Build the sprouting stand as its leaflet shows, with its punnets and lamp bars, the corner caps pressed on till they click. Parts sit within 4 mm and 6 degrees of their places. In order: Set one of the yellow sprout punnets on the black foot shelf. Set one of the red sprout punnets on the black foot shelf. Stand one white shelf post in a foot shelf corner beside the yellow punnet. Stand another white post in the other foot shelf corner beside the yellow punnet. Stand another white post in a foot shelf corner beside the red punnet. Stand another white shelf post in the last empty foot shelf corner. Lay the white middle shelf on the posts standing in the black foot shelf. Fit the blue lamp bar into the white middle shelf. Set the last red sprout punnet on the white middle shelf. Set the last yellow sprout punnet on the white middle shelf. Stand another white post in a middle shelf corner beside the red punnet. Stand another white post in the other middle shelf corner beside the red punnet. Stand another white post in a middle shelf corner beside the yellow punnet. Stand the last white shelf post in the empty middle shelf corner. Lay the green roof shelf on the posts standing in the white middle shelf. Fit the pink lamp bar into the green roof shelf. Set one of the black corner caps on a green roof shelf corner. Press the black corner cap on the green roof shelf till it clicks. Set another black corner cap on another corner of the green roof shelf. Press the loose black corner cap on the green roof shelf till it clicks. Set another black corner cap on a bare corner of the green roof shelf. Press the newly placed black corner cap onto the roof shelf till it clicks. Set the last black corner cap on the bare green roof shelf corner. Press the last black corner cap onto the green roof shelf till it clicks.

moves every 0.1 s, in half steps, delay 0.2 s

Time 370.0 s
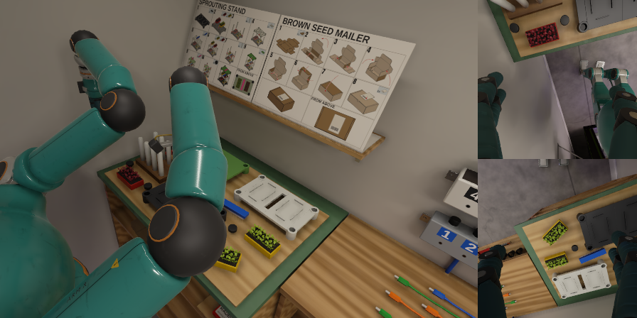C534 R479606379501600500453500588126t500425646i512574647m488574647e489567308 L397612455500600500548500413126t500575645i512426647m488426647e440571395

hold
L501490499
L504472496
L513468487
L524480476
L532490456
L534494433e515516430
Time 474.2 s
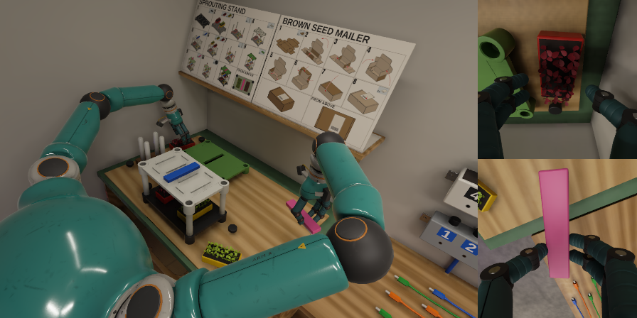C534 R557641391500600500589500545023t500480645i512521646m488521647e549581317 L443674542523595519437500578070t500544645i512457646m488457646e388609470

L501532499t500495500i500505500m500505500
L500518500t500495500i500505500m500505500
L500506500t500495500i500505500m500505500
Lt500495500i500505500m500505500
Lt500495500i500505500m500505500
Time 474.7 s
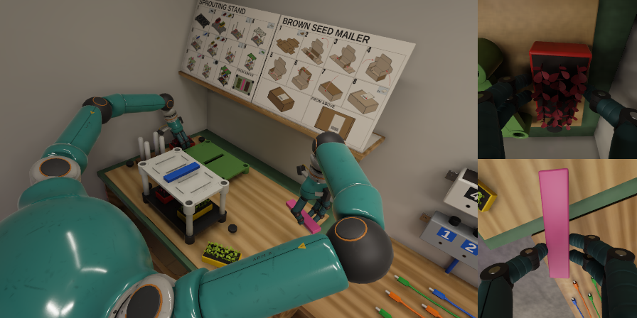C534 R557641391500600500589500545023t500480645i512521646m488521647e549581317 L443681542523595519437500578058t500538645i512462646m488463646e388612471

Rt500513496m500487496 Lt500501500i500505500m500500501
L500496500t500498500i500501500m500501500e501490499
L500474500t500494499i500503500m500504500
L500446500t500489498i500505499m500507499
L501418496i500506499
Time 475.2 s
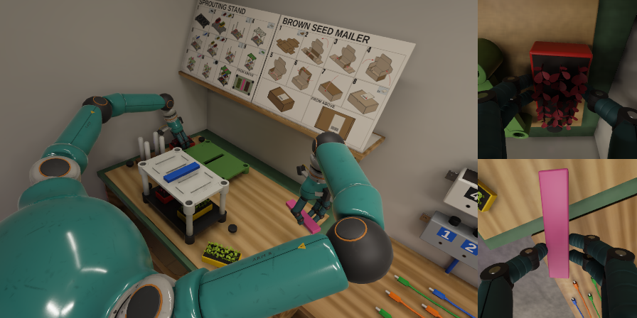C534 R557641391500600499589500545023t500480645i512520646m488520647e549582317 L443679542523595519437500578053t500536645i512466647m488465647e388610470

L503400489i500508499m500508499
L505394474500498500500
L509398462e479448485
L512408445501498501500
L516420429501498501500
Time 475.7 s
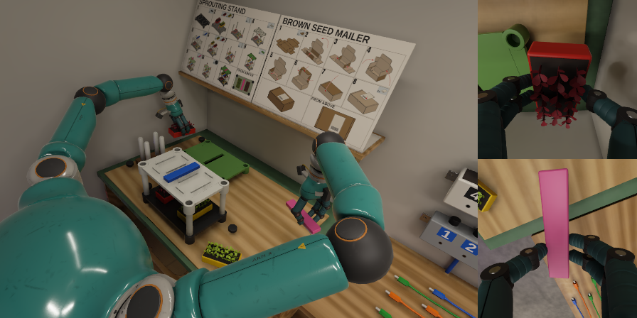C534 R557641391500600499589500545023t500480645i512520646m488520646e549581317 L444655537523595519436500577051t500535645i512466647m488466647e384599468

L520436416500496500500
L523450408
L524466403497496500500
L524476398e477480486
L525484396500496500500
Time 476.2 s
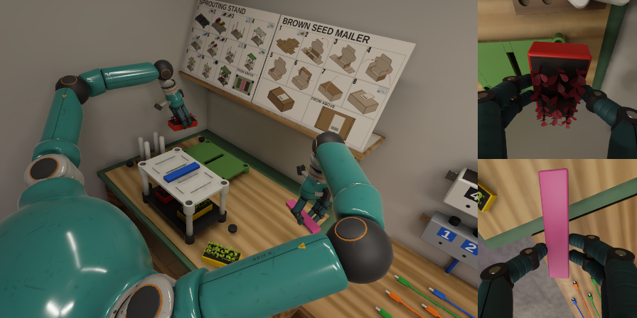C534 R557641391500600499589500545023t500480645i512520646m488520646e549581317 L450639514523595520434500575051t500535645i512466647m488466647e375591463

L525486394500496500500
L524488395
L525488396497496500500
L527488395
L527488395500496500500e520476494
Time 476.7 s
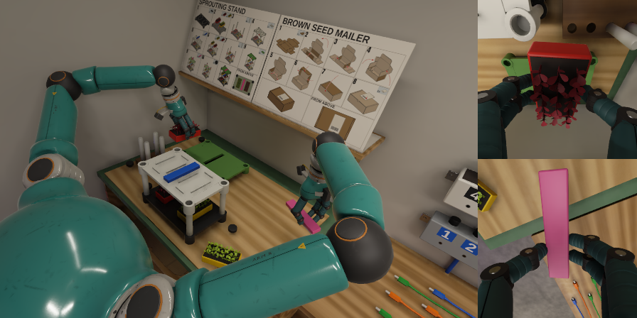C534 R557641391500600499589500545023t500480645i512520646m488520646e549581317 L458635486522595521432500573051t500535645i512466647m488466647e372588461

L525488396500496500500e525472494
L525488396e532470492
L525490396497496500500
Rt500515495m500488496 L524490395
L527486395499496499500e558478495
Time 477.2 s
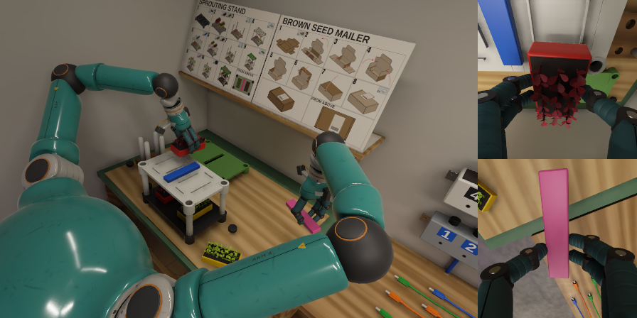C534 R557641391500600499589500545023t500480645i512520646m488520646e549581318 L465632458522595521429500571051t500535645i512466647m488466647e380580460

L525488396e562476491
L524496406500496500500e563474486
L520504419e561488492
L513518446497498500500e545504499
L507530473
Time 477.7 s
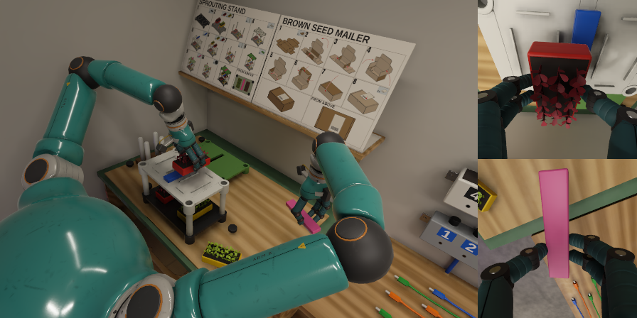C534 R557641391500600499589500545023t500480645i512520646m488520647e549581317 L472630431521595522427500568051t500535645i512466647m488466647e397574457

L503522491
hold
hold
hold
L504506499
L507514496500502500500
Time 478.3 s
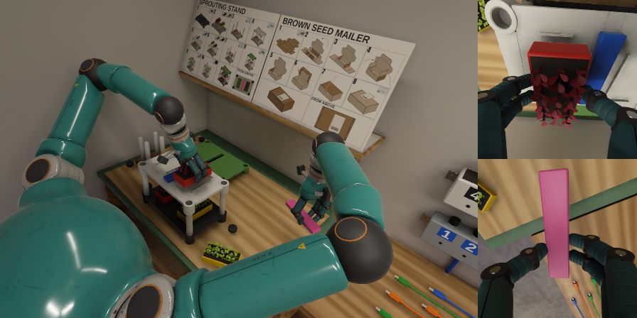C534 R557641391500600500589500545023t500480645i512520646m488520647e549581317 L473634428521596521427501568051t500535645i512466647m488466647e400576458

L507520496
L501522499
L500520500
L499514501
hold
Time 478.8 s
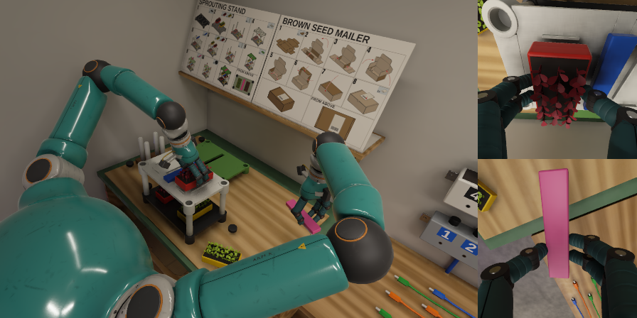C534 R557641391500600500589500545023t500480645i512520646m488520647e549581317 L474639427521596521427501569051t500535645i512466647m488466647e402577458

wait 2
Lt500495499i500504499m500504499
Lt500499500i500500501m500501500
L500498500t500502500i500498500m500498500
Lt500503500i500497500m500497500
Lt500504500i500496500m500496500
L500496500t500506500i500494500m500494500
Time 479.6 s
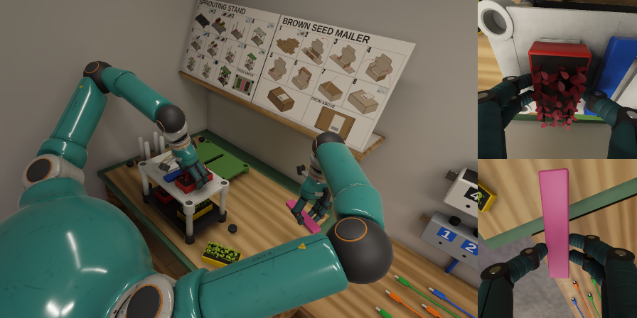C534 R557641391500600500589500545023t500480645i512520646m488520647e549581317 L474640427521596521427501569054t500536645i512464647m488465647e402578459

L501480499
L500464497499498501500
L498464490493494504500t500510500i500490499m500490500
L497472483489488509500t500518500i500483499m500483500
L494472477486482512500t500522501i500476500m500476500
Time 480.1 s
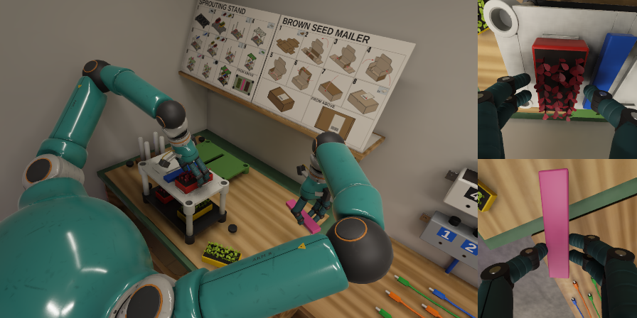C534 R557641391500600500589500545023t500480645i512520646m488520647e549581317 L474634427520596520426502568066t500542645i512459647m488459647e402576457

L493470470482480513500t500521501i500477500m500479500e515480484
L492468468479478516500t500513500m500484499
L494470469480478517500t500510499
L495478476486482514500t500505499
L497484483490488510500t500502499m500499500
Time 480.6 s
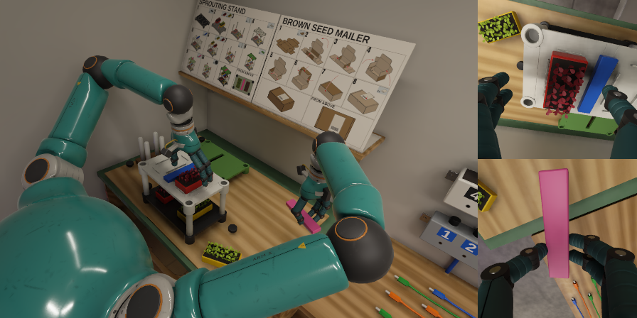C534 R557641391500600500589500545023t500480645i512520646m488520647e549581317 L472627419506600506416502554121t500569646i512430647m488431647e407572454

L497492492
L499498499499498501500
L500500500
L500500500
B500500501
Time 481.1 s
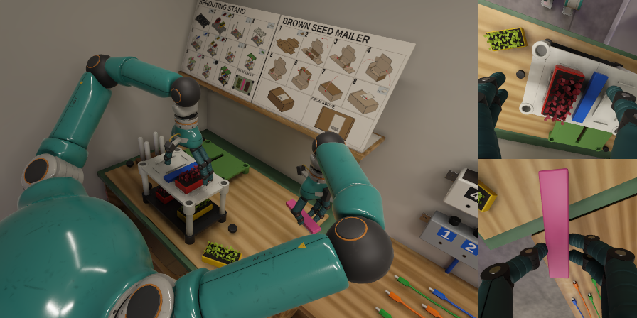C534 R557641391500600499589500545023t500480645i512520646m488520647e549581317 L472624416500600500412500547125t500572645i512429647m488429647e408571453

B500496511
B500490528
B501485545
B502483551
B501484548
B500488534
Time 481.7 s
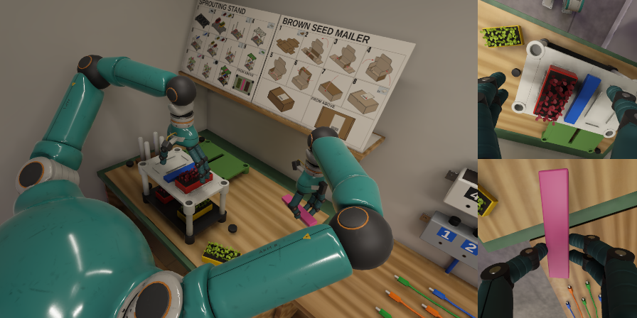C534 R555641401500600500585500553023t500480645i512520646m488520647e554581329 L467624417500600500408500538125t500572645i512429647m488429647e399571448

B500495516
hold
hold
hold
hold
